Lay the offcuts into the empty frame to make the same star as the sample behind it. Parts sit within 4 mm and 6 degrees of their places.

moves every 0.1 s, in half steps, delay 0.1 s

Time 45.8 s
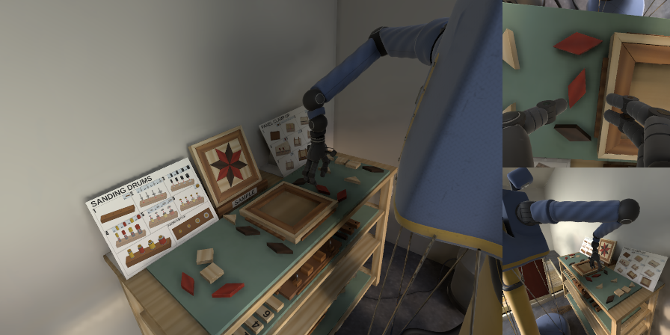C527 R560671544499600500432500427063t500457670i515542671m485542671e640539595

R595498590e645490485
R595498590502500500500e638496475
R597496590e636494469
R595496590502498500500
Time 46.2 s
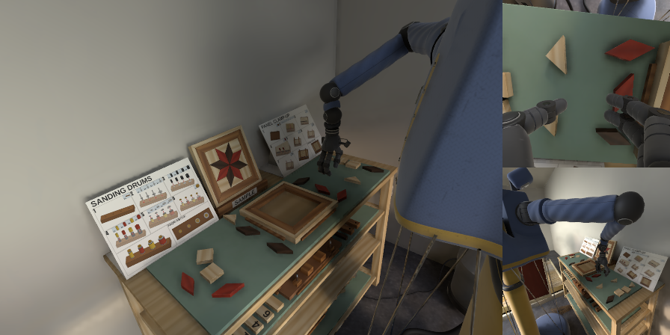C527 R581671563499600500433499426063t500457670i515542671m485542671e670538592

R595498590
R594502588
R590506586
R586510582
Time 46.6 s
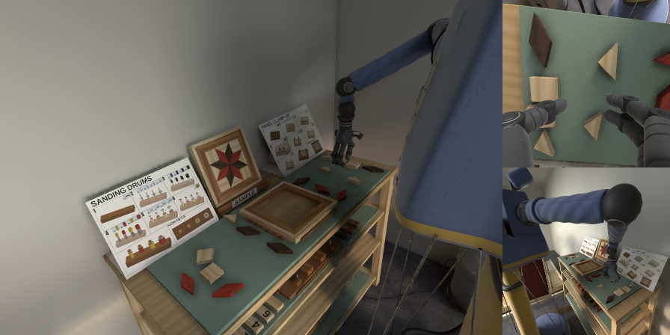C527 R601672582499600500433499426063t500457670i515542671m485542671e696537584

R572514568
R555516551502498500500
R533512529
R515508513
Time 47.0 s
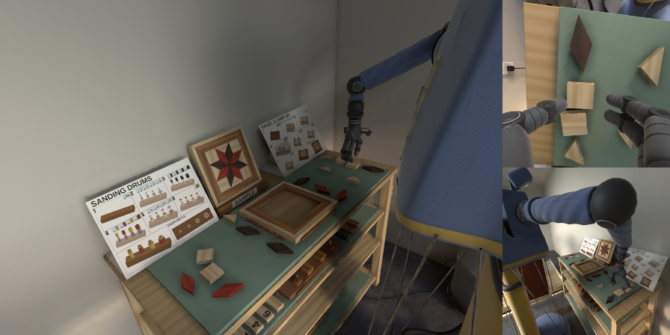C527 R614675596499600499434499425063t500457670i515542671m485542671e708537578

hold
hold
hold
hold
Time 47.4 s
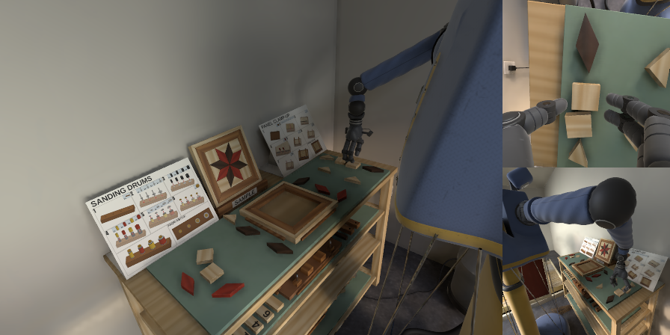C527 R615676597500600500434500425063t500457670i515542671m485542671e709537577

R502514496
R502530496
R502538496
R502536498
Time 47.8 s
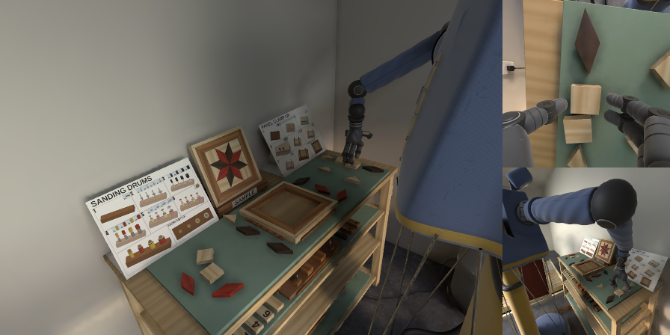C527 R616681597500600500434500425063t500457670i515542671m485542671e707537578

R502524498502500500500
R502512496t500502498i500496494m500496494
R500506496t500505492i500495492m500495492
R500506498i500495493m500496493
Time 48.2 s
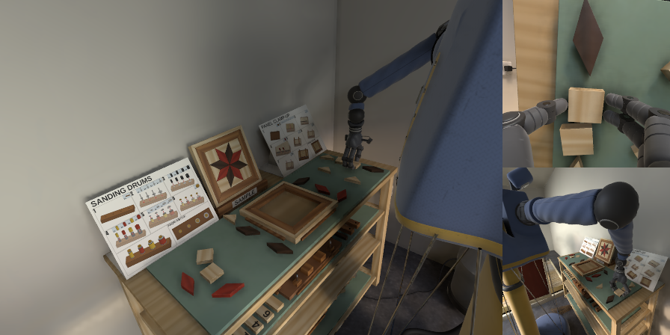C527 R616686597500600501434500425058t500458668i515539668m485539668e704538579

R500504498t500503496i500499497m500499497
Rt500500505i500499502m500499502
Rt500502505i500498502m500498502
Rt500504503i500496501m500496501
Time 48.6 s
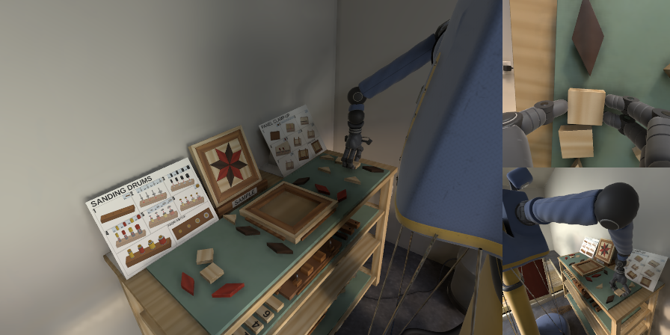C527 R615687597500600501434501425055t500460665i515538665m485538665e703538580

hold
R500498496t500506497i500495497m500495497
R500492496
R500476496t500506497
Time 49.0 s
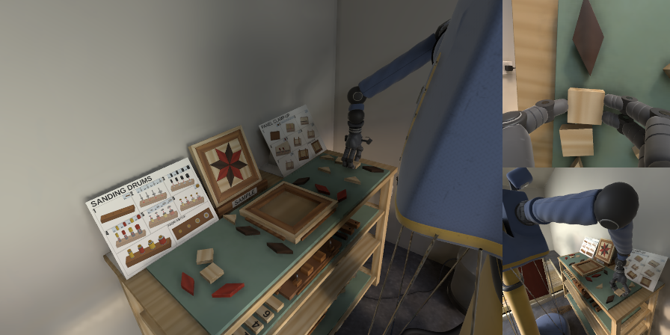C527 R615687597500600501434501425053t500460667i515536664m485536665e703538580

R497454492
R484434475m500497499
R468426455500502500500
R445442429
